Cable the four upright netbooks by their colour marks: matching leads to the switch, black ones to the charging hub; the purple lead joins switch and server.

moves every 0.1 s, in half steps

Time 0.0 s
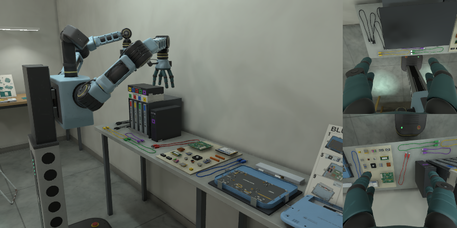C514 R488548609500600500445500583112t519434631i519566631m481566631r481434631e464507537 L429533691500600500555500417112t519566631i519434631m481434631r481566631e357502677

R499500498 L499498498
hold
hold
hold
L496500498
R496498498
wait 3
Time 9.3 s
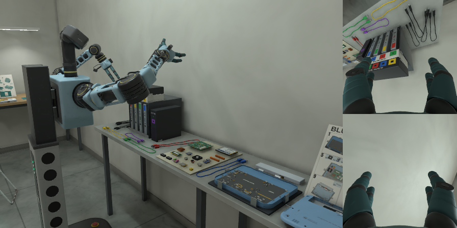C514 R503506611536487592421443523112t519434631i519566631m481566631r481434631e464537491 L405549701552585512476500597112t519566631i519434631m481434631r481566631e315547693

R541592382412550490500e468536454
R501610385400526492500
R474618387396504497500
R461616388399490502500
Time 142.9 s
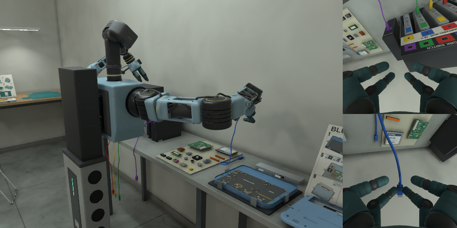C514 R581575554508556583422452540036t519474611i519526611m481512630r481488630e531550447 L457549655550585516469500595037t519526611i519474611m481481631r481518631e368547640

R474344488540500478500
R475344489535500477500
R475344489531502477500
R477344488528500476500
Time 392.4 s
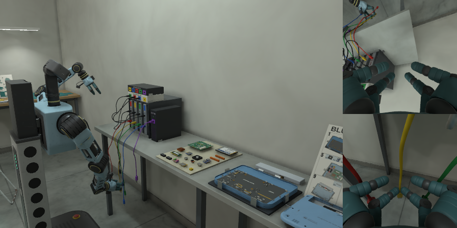C514 R408732674550534579584500446036t519474611i519526611m481509629r481492628e399652588 L366579727550585516470500595037t519527611i519474611m481482631r481519631e277577710

hold
hold
hold
hold
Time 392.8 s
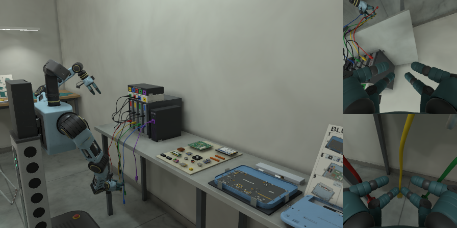C514 R408732674550534579584500446036t519474611i519526611m481509629r481492628e399652588 L366579727550585516470500595037t519527611i519474611m481482631r481519631e277577710

hold
hold
hold
hold
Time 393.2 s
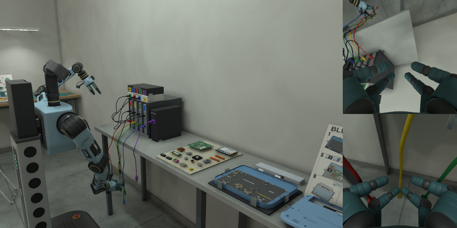C514 R408732674550534579584500446036t519474611i519526611m481509629r481492628e399652588 L366579727550585516470500595037t519527611i519474611m481482631r481519631e277577710

hold
hold
hold
hold
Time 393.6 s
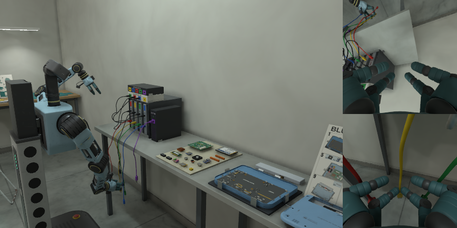C514 R408732674550534579584500446036t519474611i519526611m481509629r481492628e399652588 L366579727550585516470500595037t519527611i519474611m481482631r481519631e277577710

hold
hold
hold
R487500482
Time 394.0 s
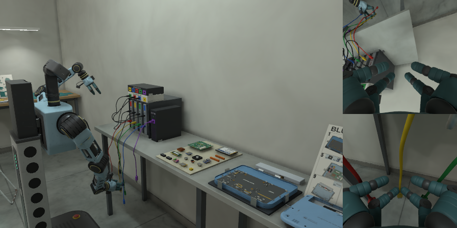C514 R408732674550534579584500446036t519474611i519526611m481509629r481492628e399652588 L366579727550585516470500595037t519527611i519474611m481482631r481519631e277577710

R472502465
R460502449
R455500445
R453496444
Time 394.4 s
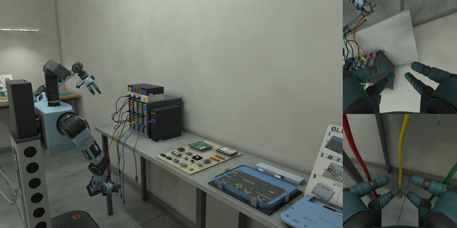C514 R403732667550534579584500446036t519474611i519526611m481509629r481492628e401653583 L366579727550585516470500595037t519527611i519474611m481482631r481519631e277577710

R451492445
R451490445
R452488443e510504473
R457484440
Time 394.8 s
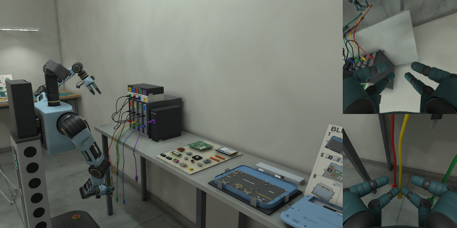C514 R394731658550535579584501446036t519474611i519526611m481509629r481492628e403655578 L366579727550585516470500595037t519527611i519474611m481482631r481519631e277577710

R467484438
R485484437
R503486435
R520486437
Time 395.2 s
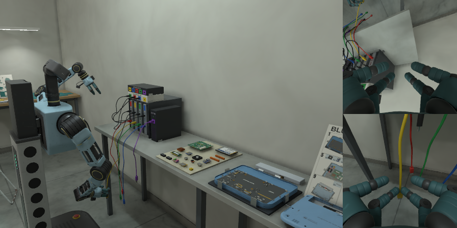C514 R391728647550535579584500446036t519474611i519526611m481509629r481492628e407655572 L366579727550585516470500595037t519527611i519474611m481482631r481519631e277577710

R530488438
R537488441
R537488441
R539488441
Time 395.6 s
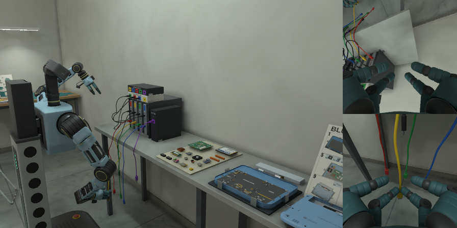C514 R396726637550535579584501446036t519474611i519526611m481509629r481492628e414653565 L366579727550585516470500595037t519527611i519474611m481482631r481519631e277577710

R538488442e534484447
R538488442500500500500e531482447
R534490447
R524492462
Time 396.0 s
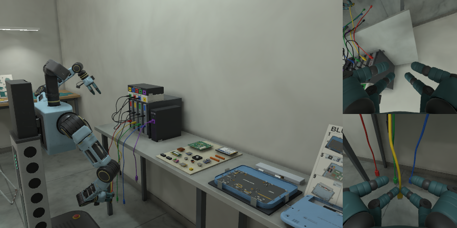C514 R402724628550535579585501447036t519474611i519526611m481509629r481492628e420649557 L366579727550585516470500595037t519527611i519474611m481482631r481519631e277577710

hold
hold
hold
hold
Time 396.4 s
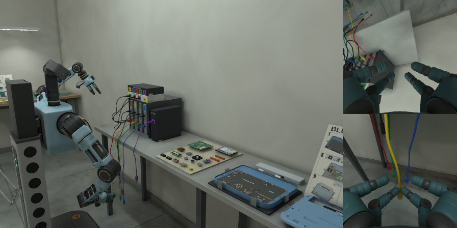C514 R404724625550535579585501447036t519474611i519526611m481509629r481492628e421649555 L366579727550585516470500595037t519527611i519474611m481482631r481519631e277577710

hold
hold
hold
hold
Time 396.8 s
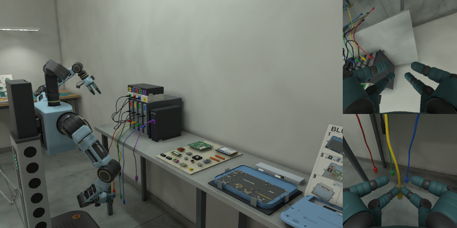C514 R404724625550535579584500446036t519474611i519526611m481509629r481492628e421649555 L366579727550585516470500595037t519527611i519474611m481482631r481519631e277577710

hold
hold
hold
hold
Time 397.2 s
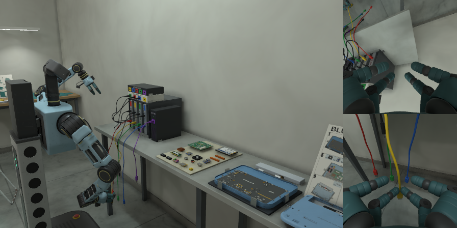C514 R404724625550535579584500446036t519474611i519526611m481509629r481492628e421649555 L366579727550585516470500595037t519527611i519474611m481482631r481519631e277577710

hold
hold
hold
hold
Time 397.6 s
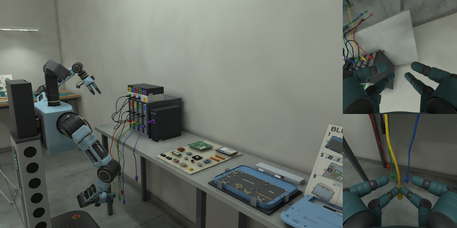C514 R404724625550535579584500447036t519474611i519526611m481509629r481492628e421649555 L366579727550585516470500595037t519527611i519474611m481482631r481519631e277577710

hold
hold
hold
hold
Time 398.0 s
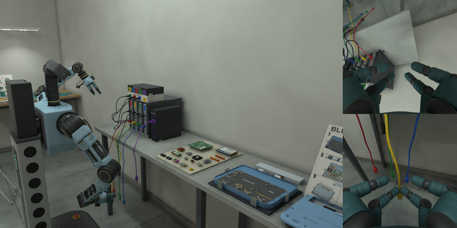C514 R404724625550535579584500446036t519474611i519526611m481509629r481492628e421649555 L366579727550585516470500595037t519527611i519474611m481482631r481519631e277577710

hold
hold
hold
hold
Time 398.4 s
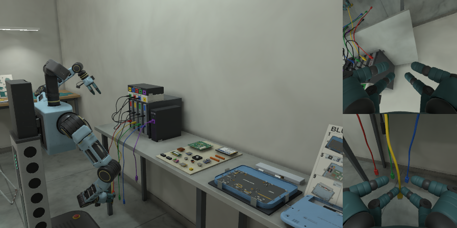C514 R404724625550535579584500446036t519474611i519526611m481509629r481492628e421649555 L366579727550585516470500595037t519527611i519474611m481482631r481519631e277577710

hold
hold
hold
hold
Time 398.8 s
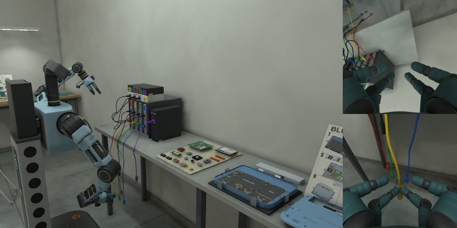C514 R404724625550535579584500446036t519474611i519526611m481509629r481492628e421649555 L366579727550585516470500595037t519527611i519474611m481482631r481519631e277577710

hold
hold
hold
hold
